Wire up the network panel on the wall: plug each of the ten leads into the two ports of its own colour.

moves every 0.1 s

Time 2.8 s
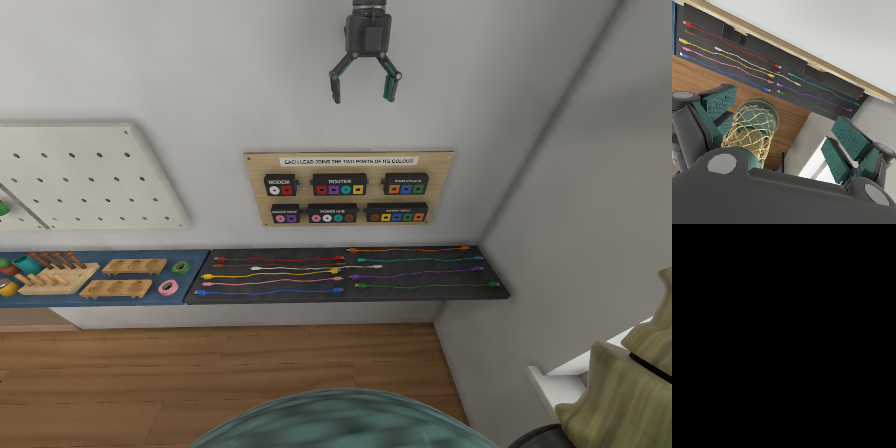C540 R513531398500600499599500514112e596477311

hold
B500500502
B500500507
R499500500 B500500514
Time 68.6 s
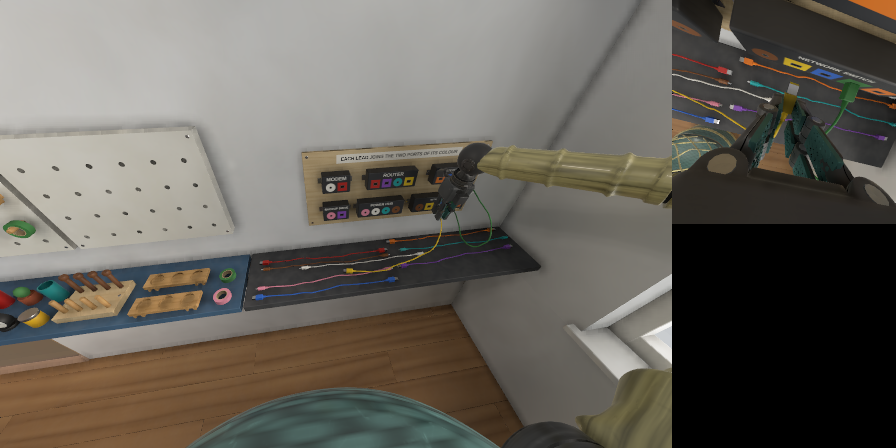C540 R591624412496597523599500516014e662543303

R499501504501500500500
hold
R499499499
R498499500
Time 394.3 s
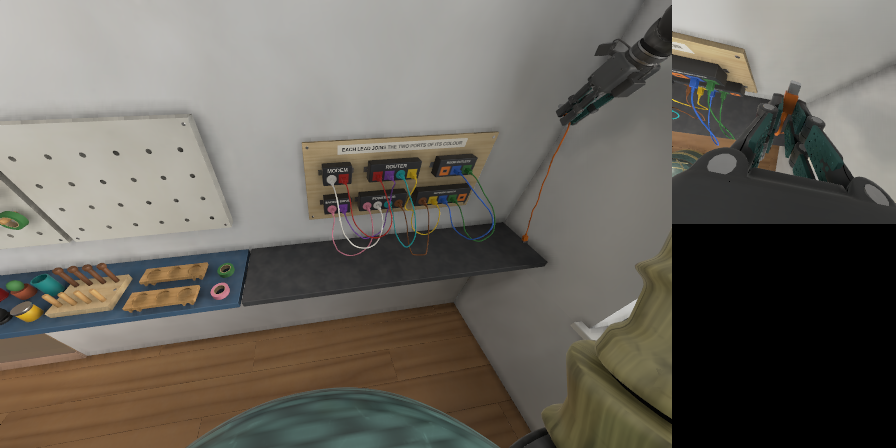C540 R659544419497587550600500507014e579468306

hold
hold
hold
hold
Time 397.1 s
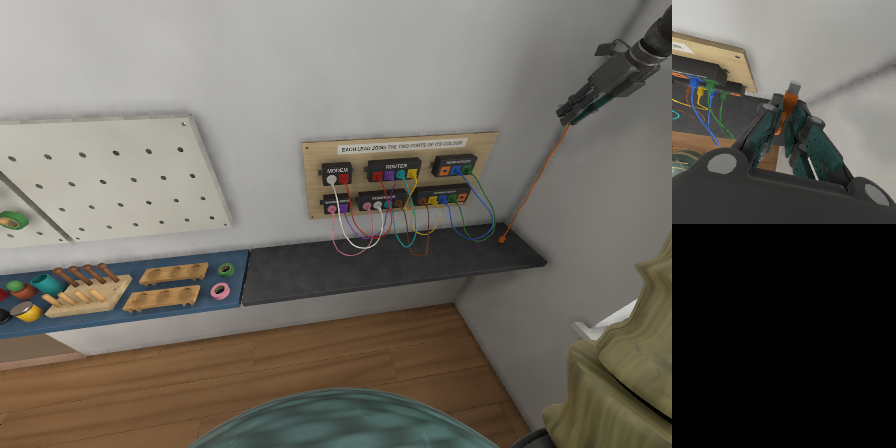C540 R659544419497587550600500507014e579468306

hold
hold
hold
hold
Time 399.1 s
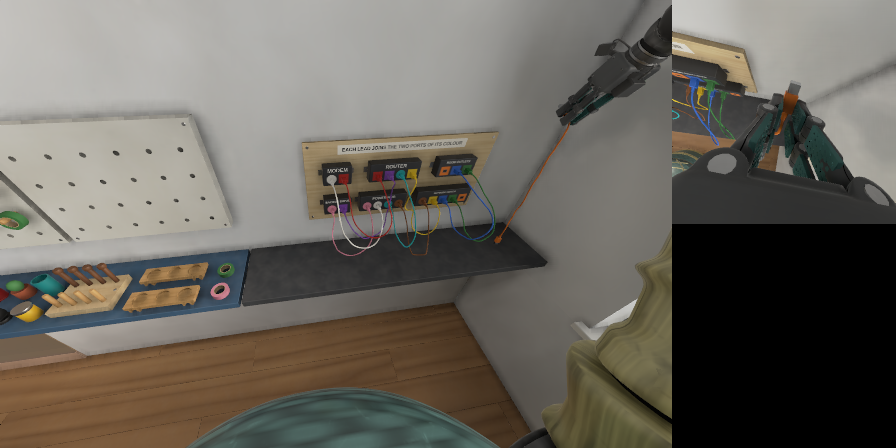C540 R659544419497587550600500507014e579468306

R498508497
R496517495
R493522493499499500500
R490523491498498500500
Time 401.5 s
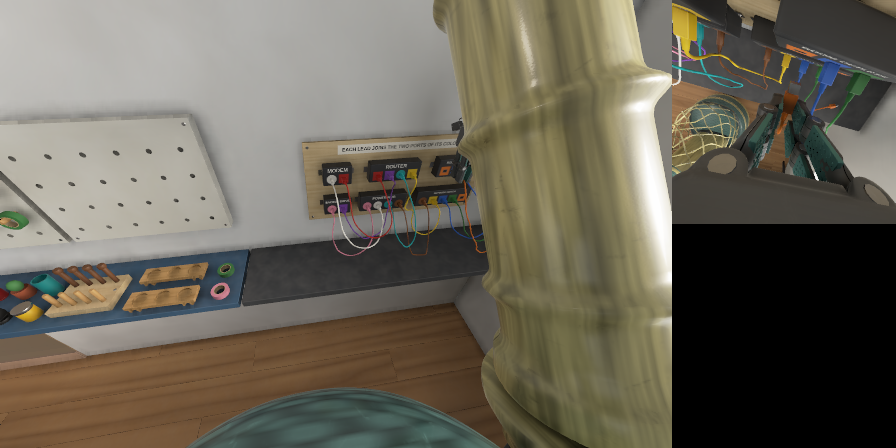C540 R595585411500600500599500516014e527479322

R497498512e497507507
hold
R500499499500500500500
hold
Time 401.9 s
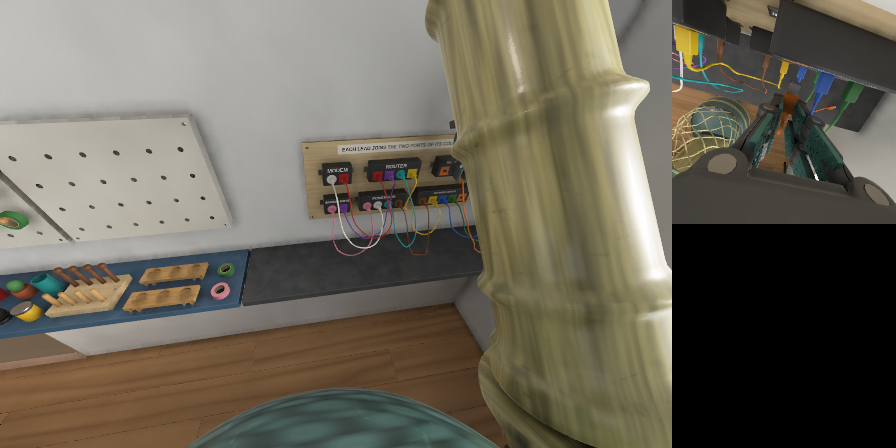C540 R594584413500600500599500515014e526481324

hold
hold
hold
hold
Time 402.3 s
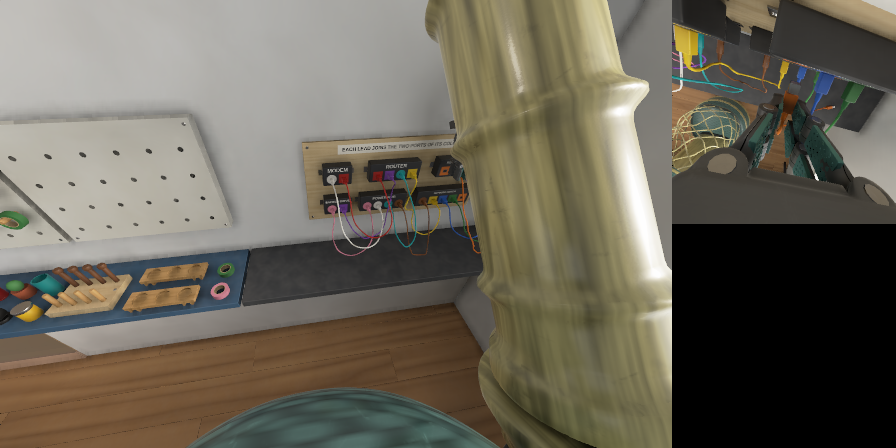C540 R594585413500600500599500515014e526481324

hold
hold
hold
R498505505
R496510511
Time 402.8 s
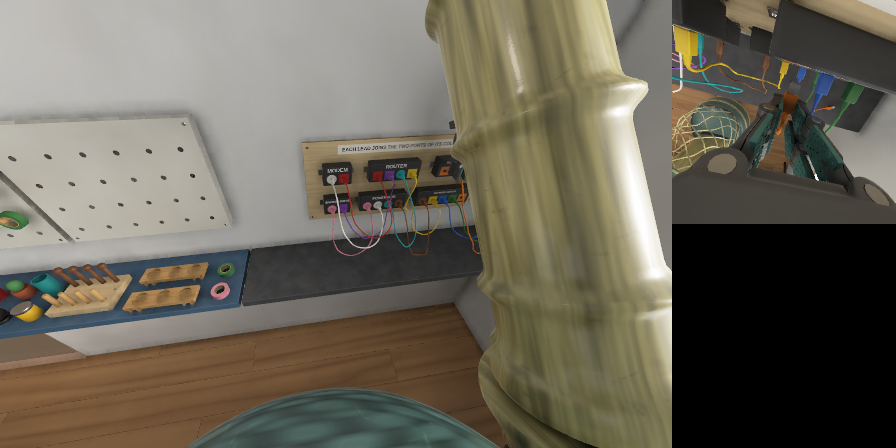C540 R594585414500600500599500515014e526482325

R496512512
R497510509
R498504506
R499498505
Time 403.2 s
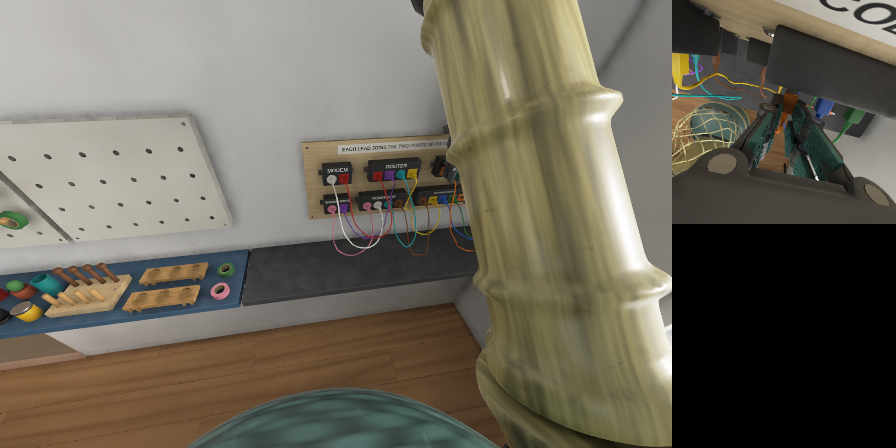C540 R593589418500600500599500515014e527484328

hold
hold
hold
hold
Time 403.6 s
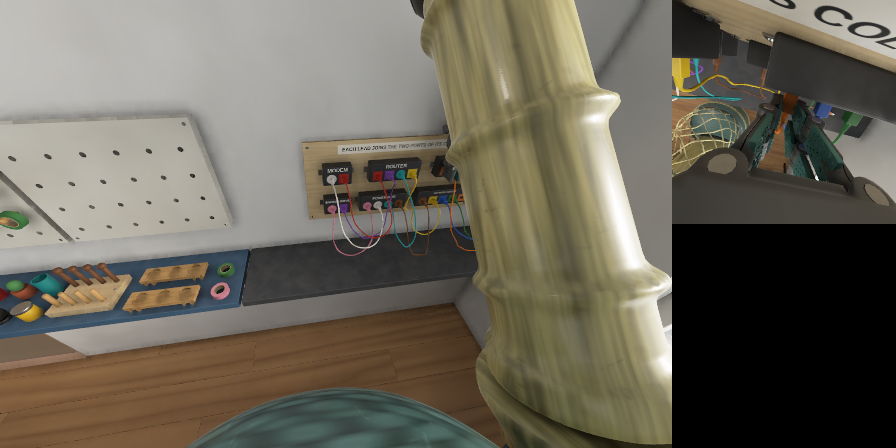C540 R593589418500600499599500516014e527485329

R499498505
R499497508
R499497511
R499497512
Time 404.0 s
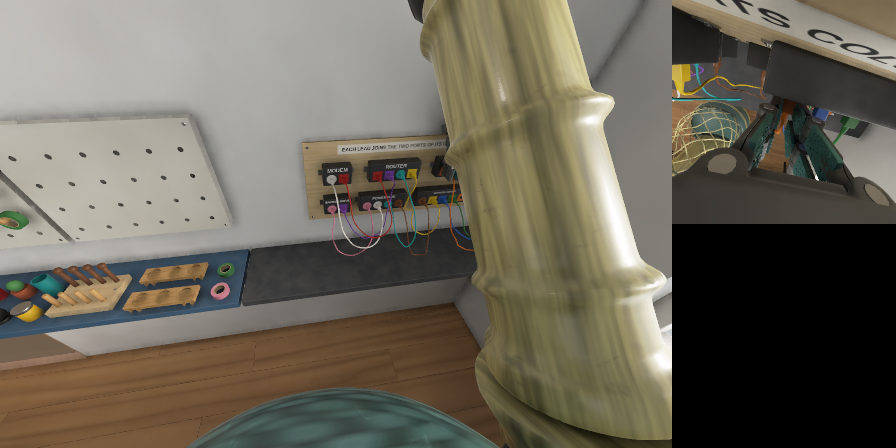C540 R592589420500600498599500516014e527486330

R499499510
R499501508
hold
R499500508
R499499508
hold
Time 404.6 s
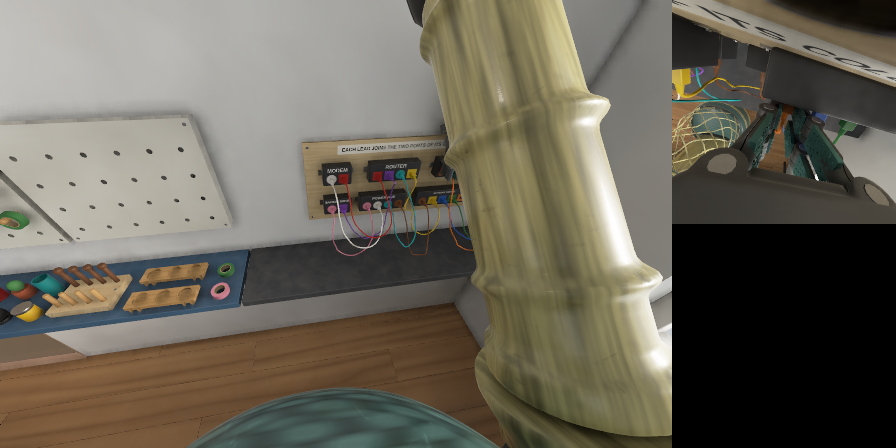C540 R592589421500600498599500516014e527487331

hold
R500499503
R501499498e496496495
R501499497e496497496
Re498498498
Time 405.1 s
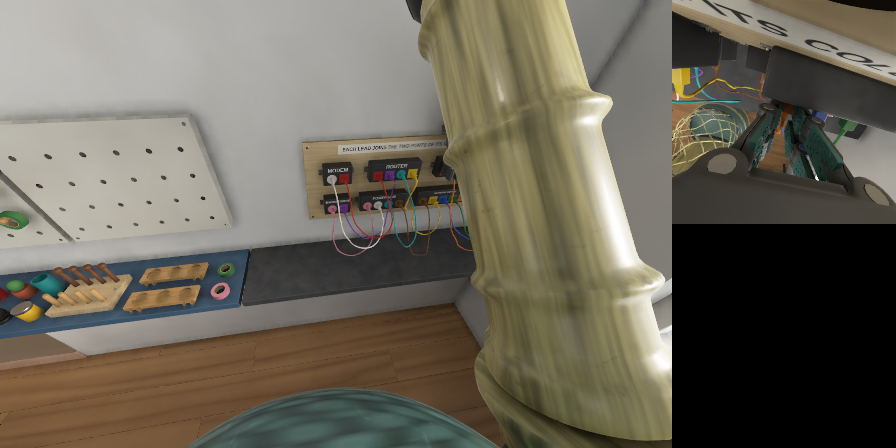C540 R593589420500600500599500516014e527486329

hold
R501498498
hold
R500498502
R499499505
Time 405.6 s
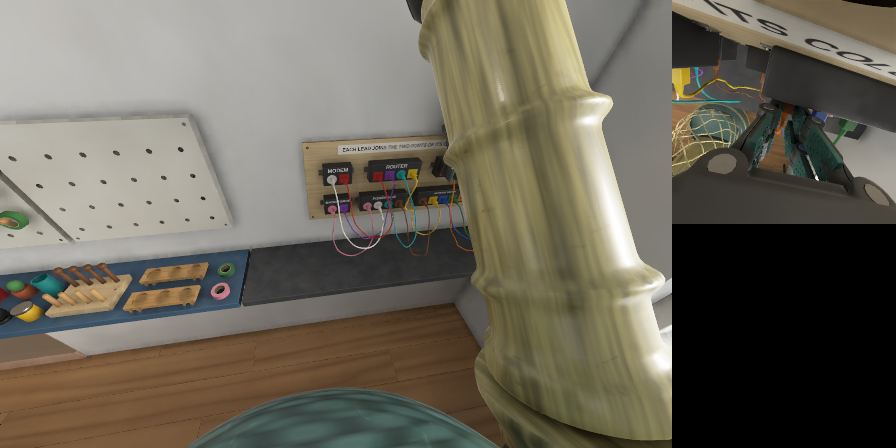C540 R592589420500600499599500516014e527486330

R499499503
R499499500501500499516
R500499499
hold
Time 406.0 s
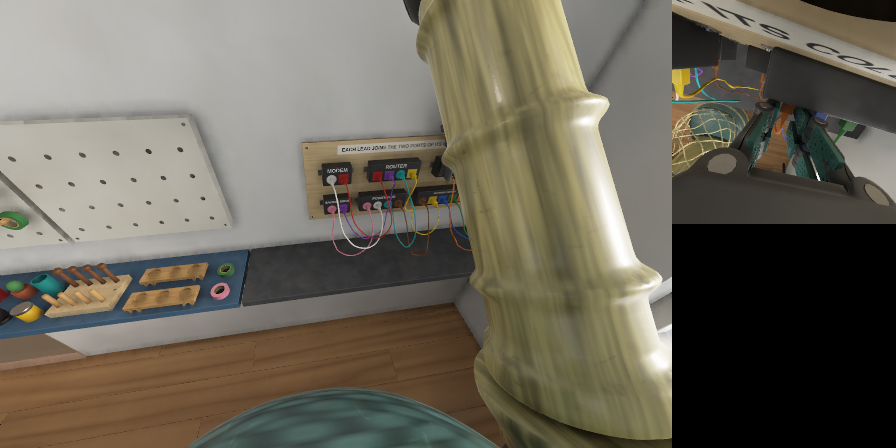C540 R592589420501600499599500516029e526486330

hold
hold
hold
hold
R500491497
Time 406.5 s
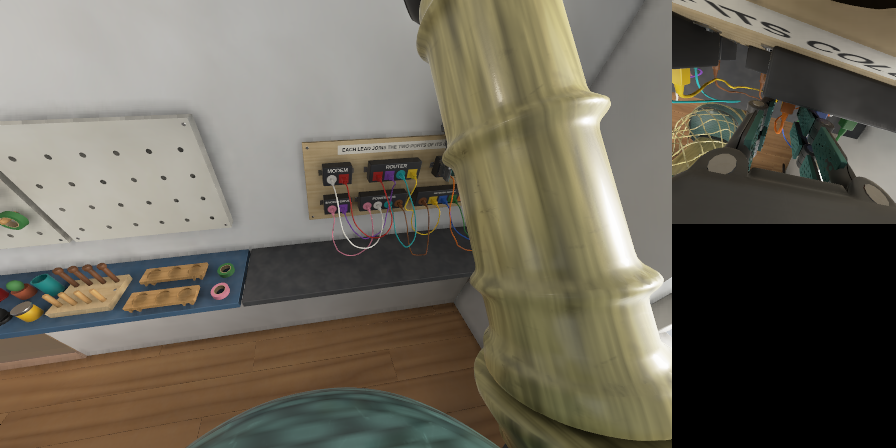C540 R592589420501600500599499516030e526486329

R498482494500500500494
R490476491
R480475491501501500500
R466482491
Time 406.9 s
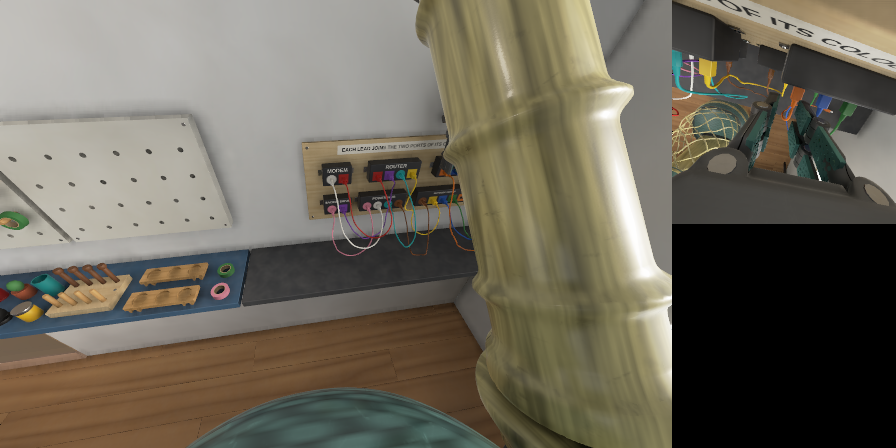C540 R588580417501600500599499515024e523482323

R456492489e483487476
R454501486499500501500e495481473
R458505484e501481474
R468507487500499501500e503485479
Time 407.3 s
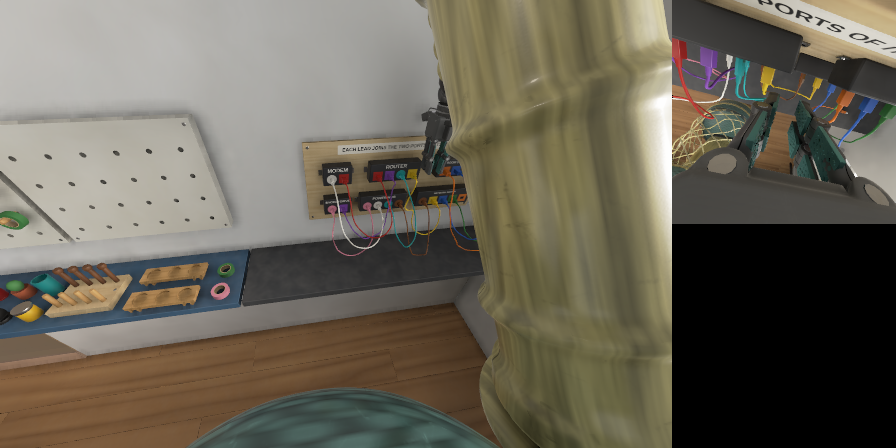C540 R569579411500600500599500515024e518475312

R478506491500499500500e501491487
R489503496e499496495
hold
R500500499
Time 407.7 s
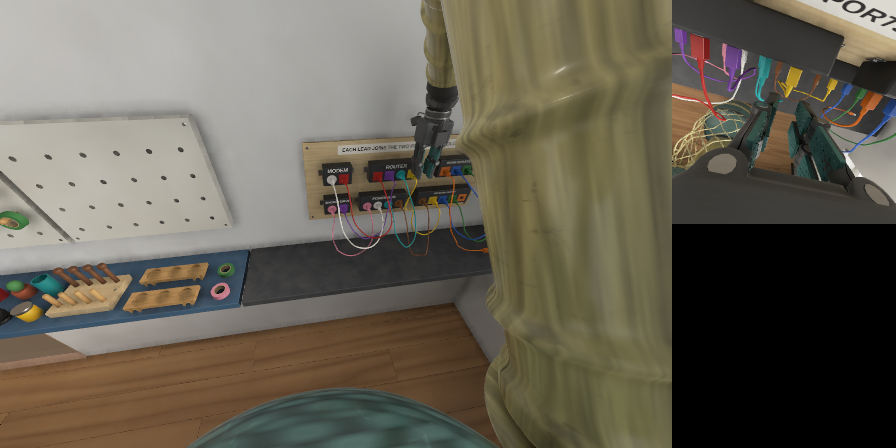C540 R564581409500600500599499516024e518472309

hold
hold
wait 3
R500500500
R500501501
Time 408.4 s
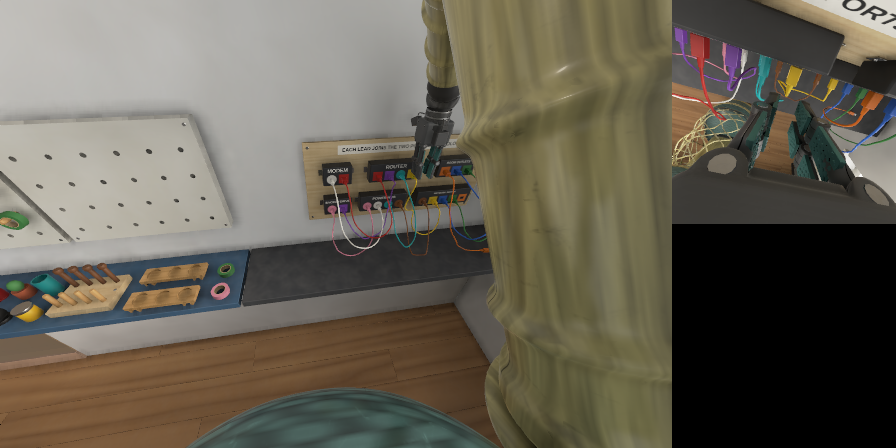C540 R564581409500600500599500516024e518472309

hold
R500500500
hold
hold
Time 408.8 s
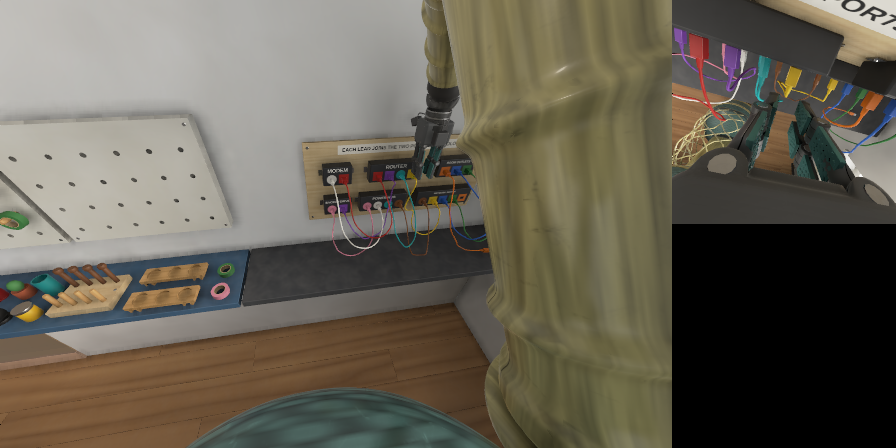C540 R564581409500600500599500516024e518472309

R500506502
R500512503
R499514503
R499511503
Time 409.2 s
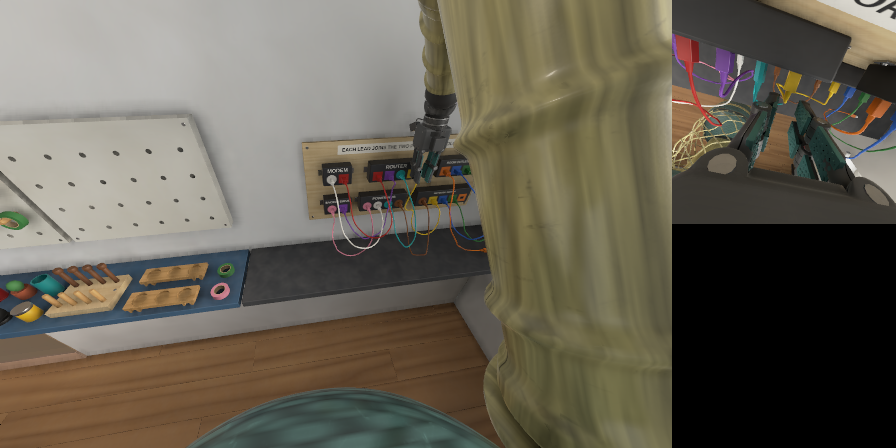C540 R564586410500600500599500516024e519474311

R499509501
R500508501
R500506500
hold
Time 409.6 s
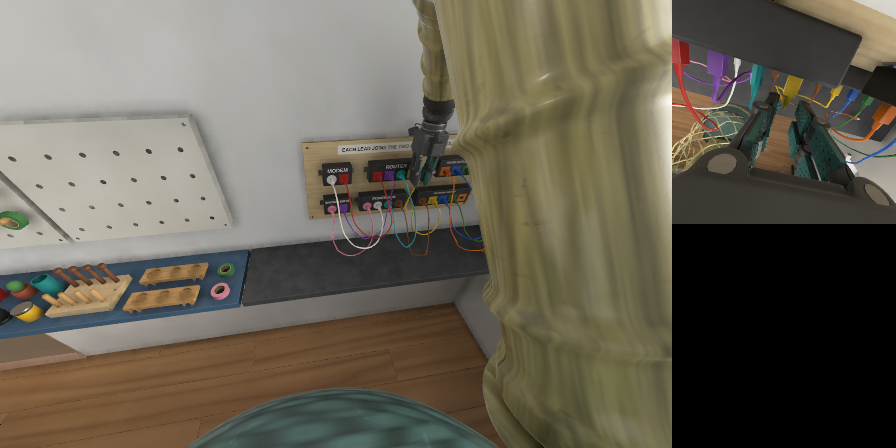C540 R564589410500600500599500516024e519475313

hold
R500499500500500500484
hold
hold
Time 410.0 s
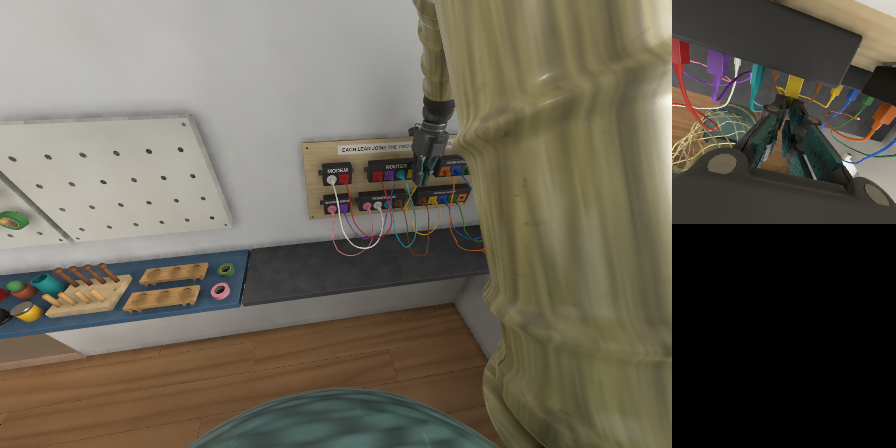C540 R564589410500600500599500516008e519475313

hold
R499499500
R499499502
R499499504
R499500506
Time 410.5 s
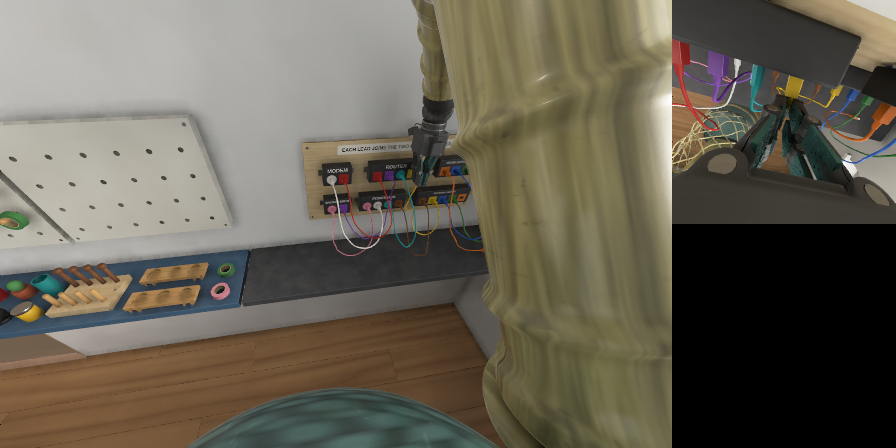C540 R564589411500600500599500516008e519475314

R499500507
R499500507501500500497
R499500508
R499500508501500500500
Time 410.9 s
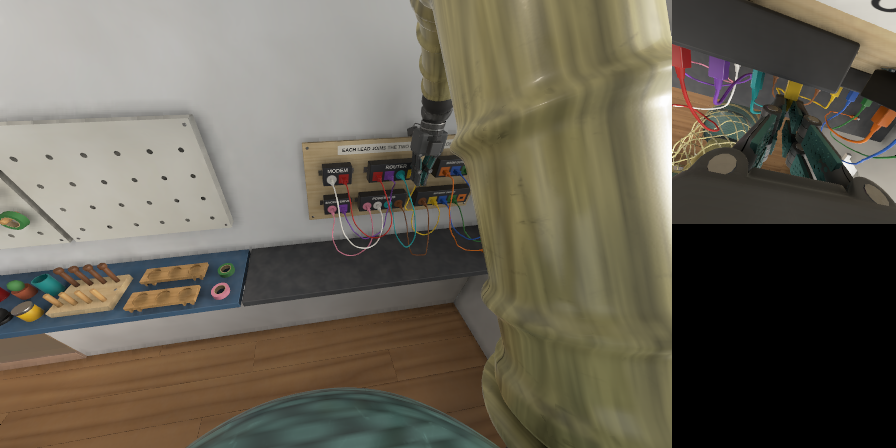C540 R563589412500600499599500516008e520476315

hold
hold
R500500503
R501500498502500500522e497498494
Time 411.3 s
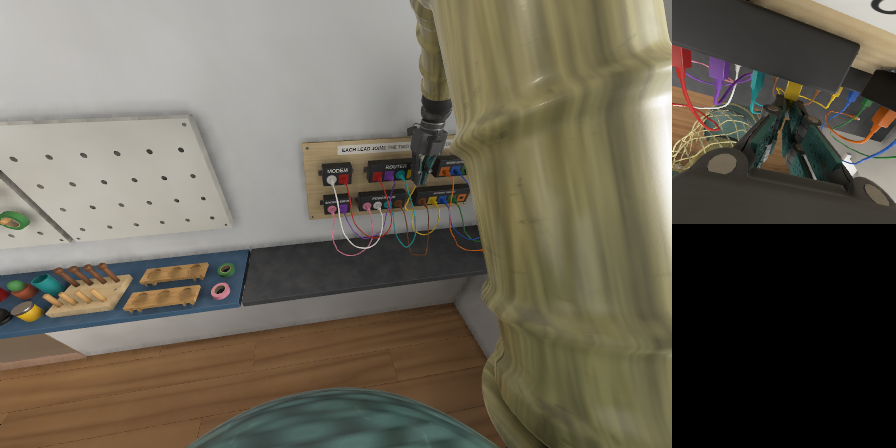C540 R563589412500600499599500516008e520476315

R501499497e496498495
R500499498e498499498
Re500499499
hold
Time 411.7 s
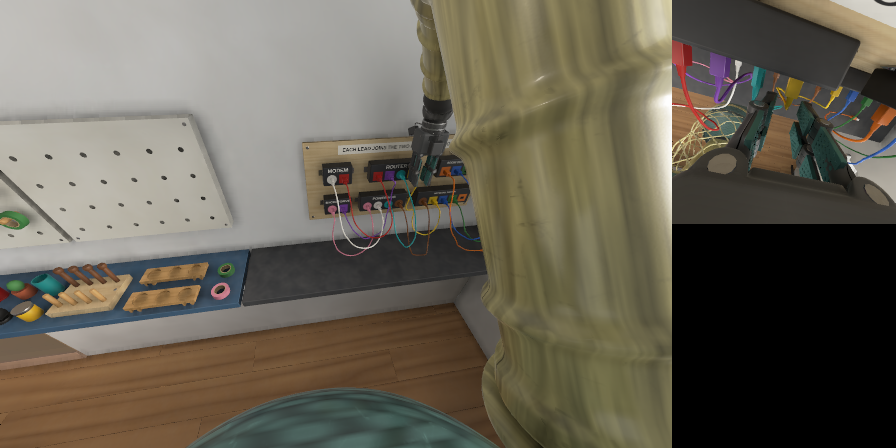C540 R564589411500600500599500516030e519475313

hold
hold
R501490496
R506482492500501500500
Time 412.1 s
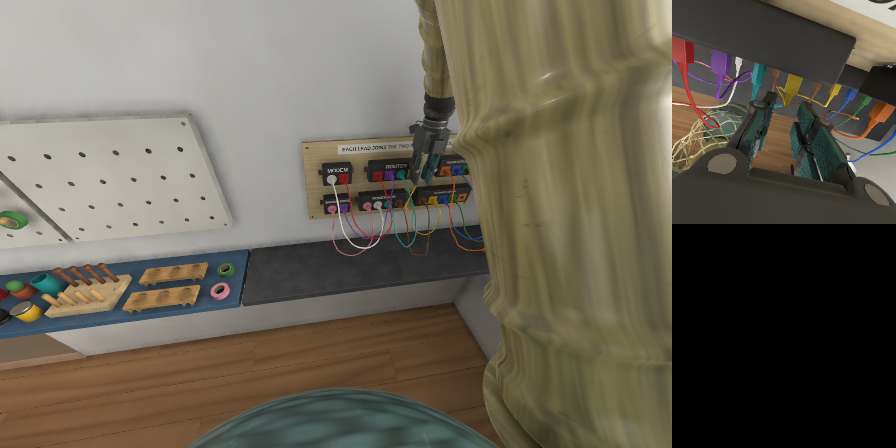C540 R564586410500600500599500516030e519474312

R520483486500505500500
R535492481500510500500
R546500479501512500500e514494498
R550505479501513500500
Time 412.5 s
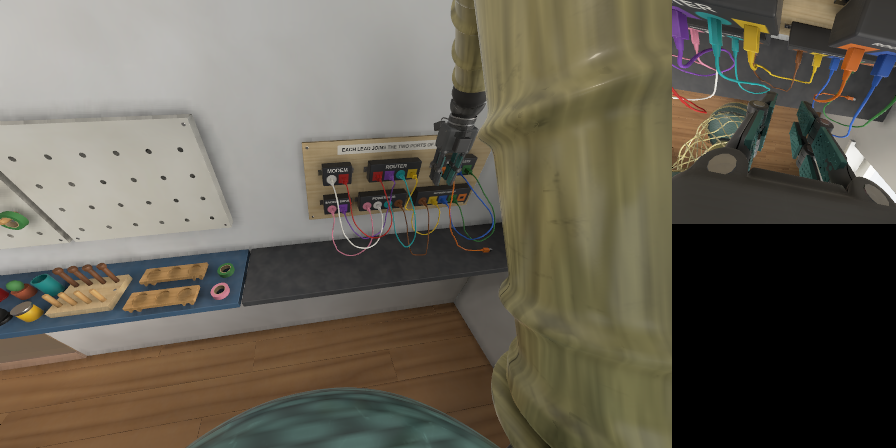C540 R580584402500600501600500502030e523471309

R551505478500514499500
R551505477500514499500
R552506478500514500500e521499504
R551507478500514500500e522501507
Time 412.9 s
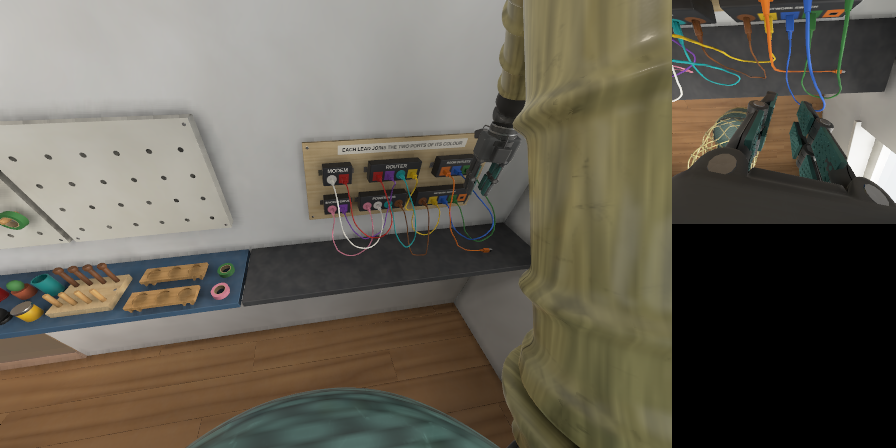C540 R603586393500600501598501480030e533469311

R551510480501514499500e522503509
R551513482501515499500
R550518485500516499500
R548524489500517499500
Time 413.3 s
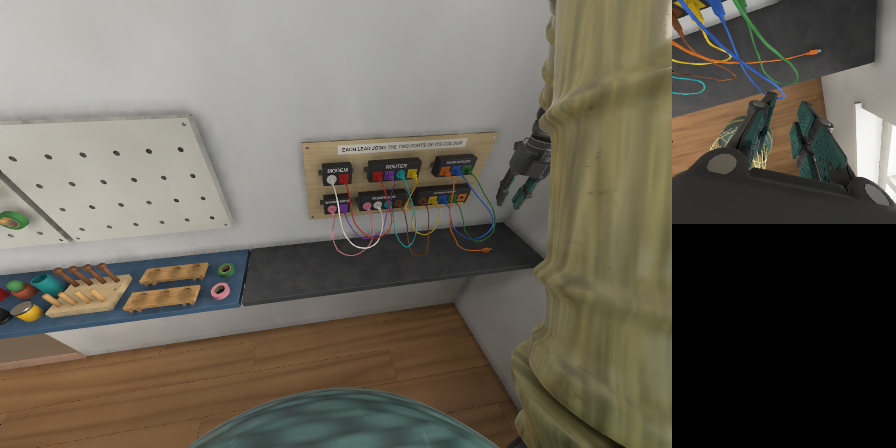C540 R625593385501600502591500458030e545471316

R545531493501515499500e529517524
R541536498501513499500
R535541504501511499500
R530545509501509499500
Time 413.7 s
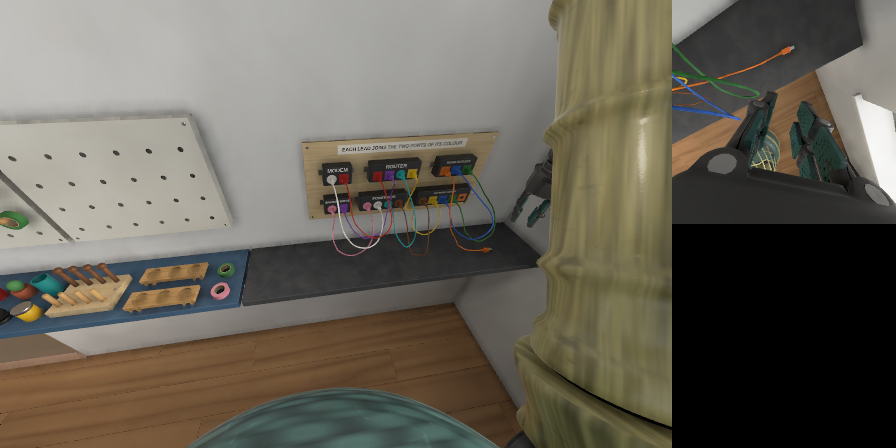C540 R642609385501600503581501442030e558480326

R524549513500508499500e524531531
R518550517500508499500e519535532
R513551520501508498500e517536531
R509551521502508499500e516537529
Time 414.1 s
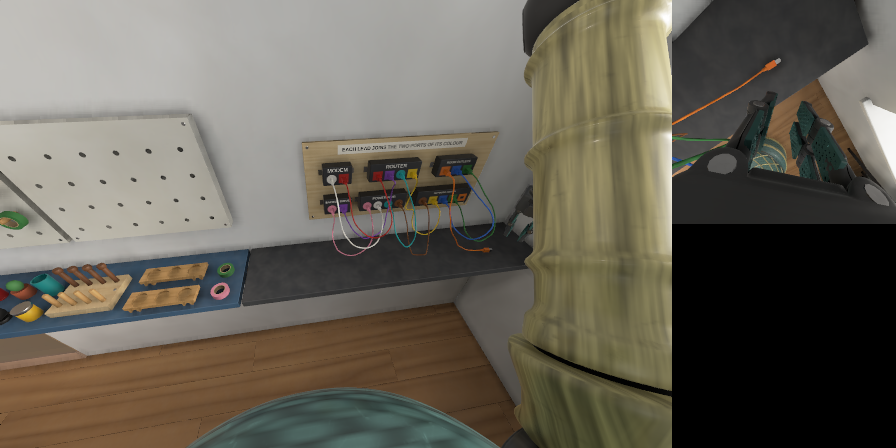C540 R650631392503600503573500432030e568494340

R506551522502509499500e513539528
R503550522501511499503
R499540519501514499500
R496530514501517499504
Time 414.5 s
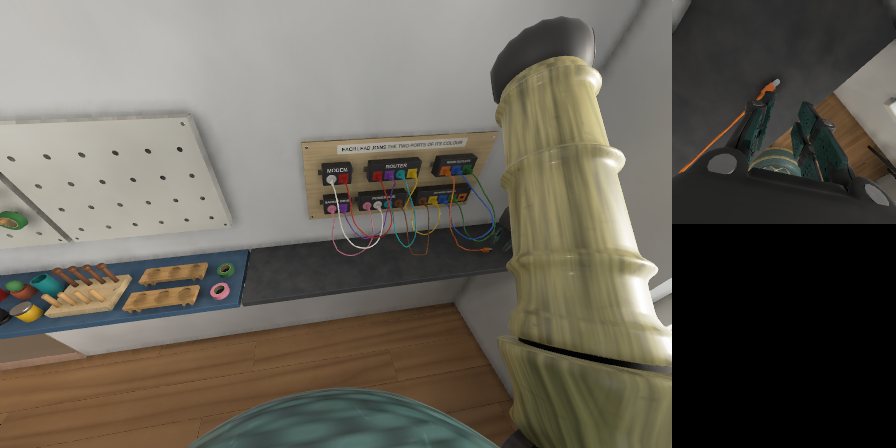C540 R651651400504600503559499419034e572511351

R493520510502518499500
R492515508501519498500
R491511507501519499500
R490509506501519499505e479517511
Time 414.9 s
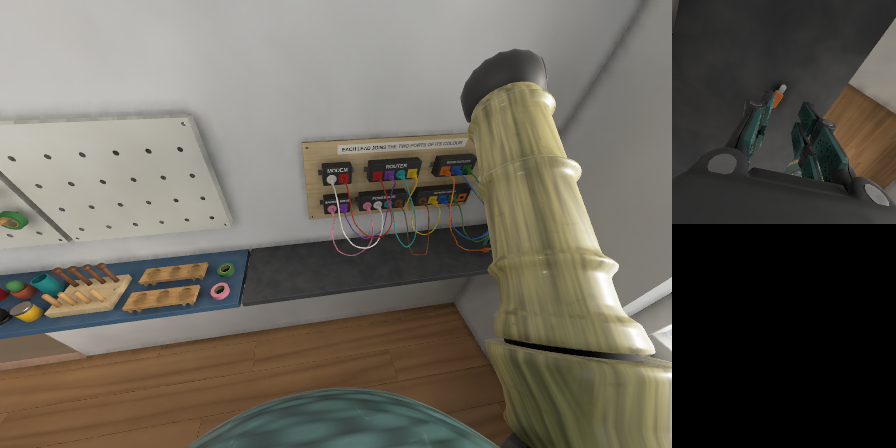C540 R648657404507600502534500406037e566520357

R489506504501519499500
R488504504500518499500
R489502503500515499500
R492501502500510499500
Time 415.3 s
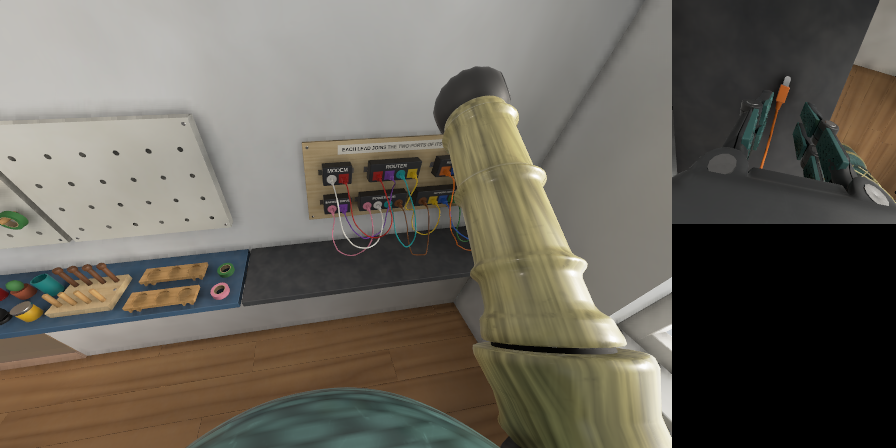C540 R644659405509600501512500401039e556525360

R496500500500505500500
hold
hold
hold
hold
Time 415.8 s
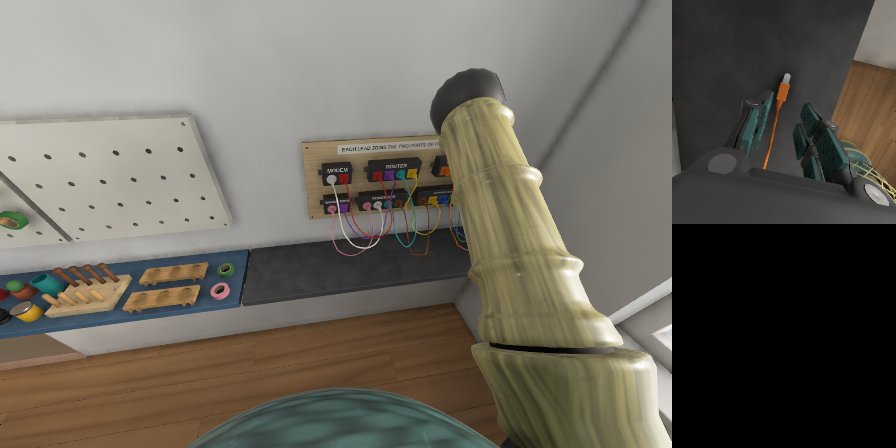C540 R643659406509600500507500400039e555526361

hold
R500508503500500499483
R500517507500500498500
R501520506
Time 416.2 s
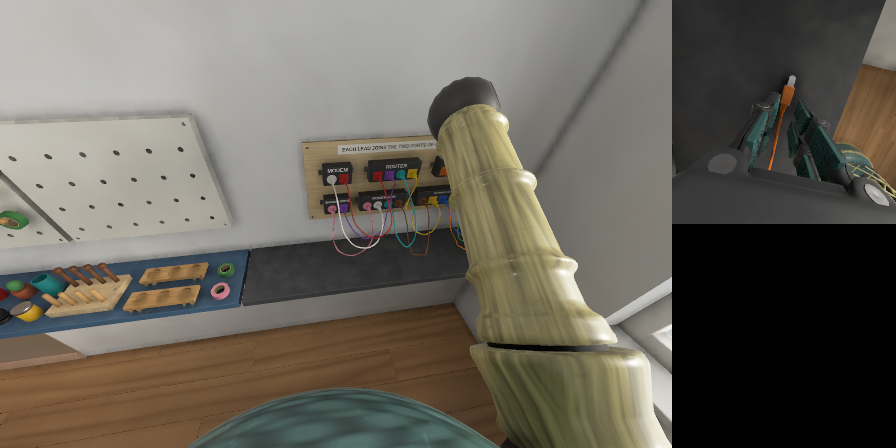C540 R644664407510599500507499400022e555529362

R501517503
R500510500
hold
R500503499500500500490
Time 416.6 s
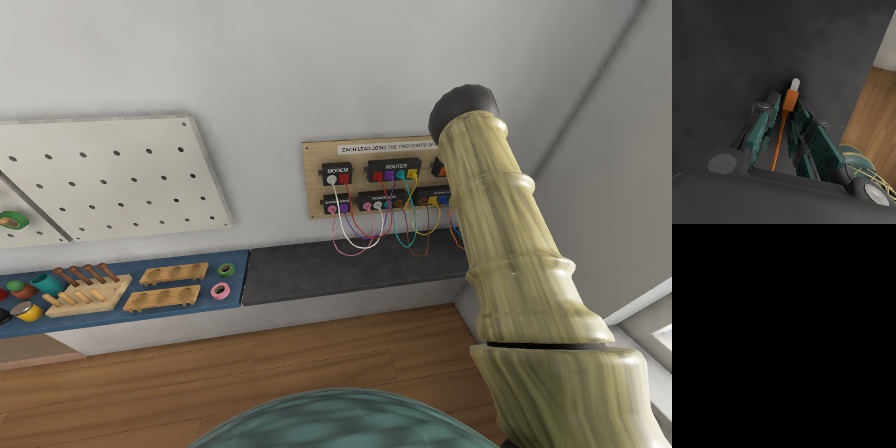C540 R644667408510599500507500400022e557532363

R500503499500500500490
R500503499500500500490
R500502500500500499494
R500502500500500499494e496504502
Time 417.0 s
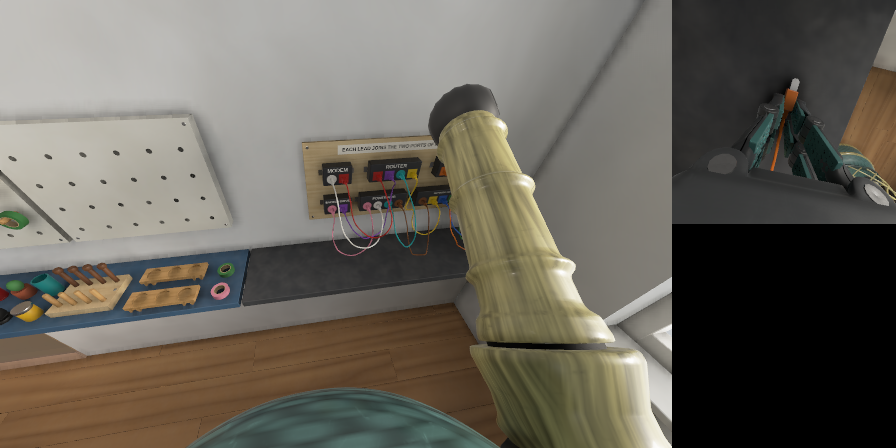C540 R644667408510599500507500400012e557532363

R500503500500500500494
hold
hold
R500492500
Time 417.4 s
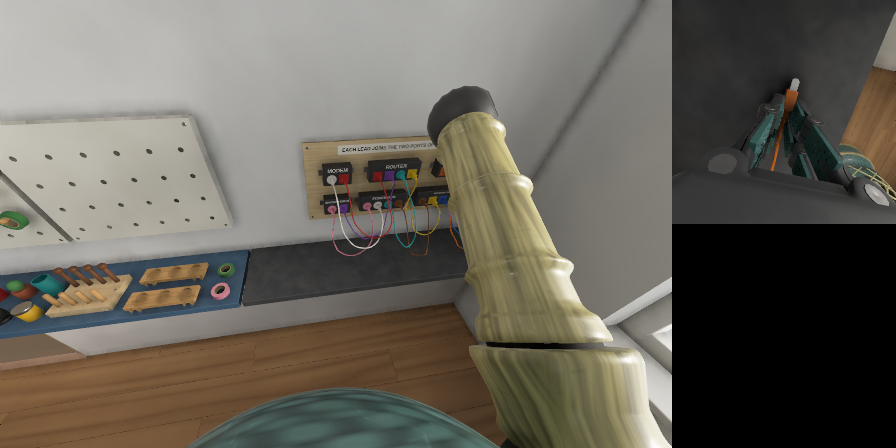C540 R644667408510599500507500400012e556533364

R501482501501500500500
R501476501503498501500
R501477501505495502500
R502482502508492503500e523469484
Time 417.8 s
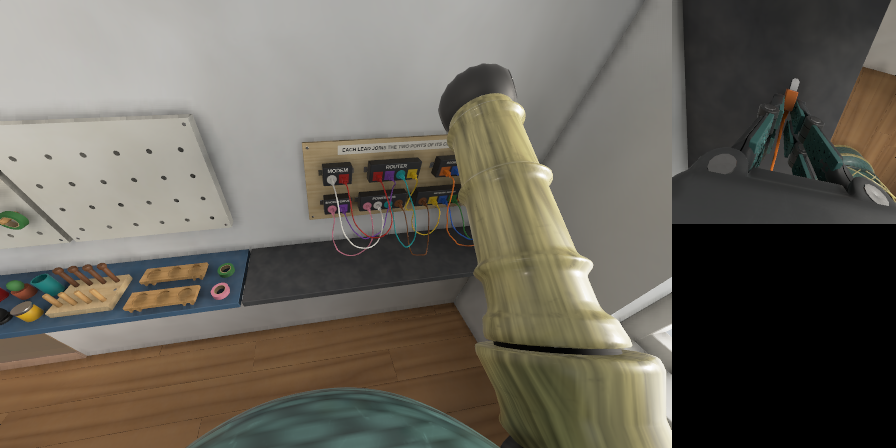C540 R645658409508599506512505401012e558524360

R502486502511489505500e537464478
R502486502513487506500e549462472
R501486501513487506500
R501486502513487505500
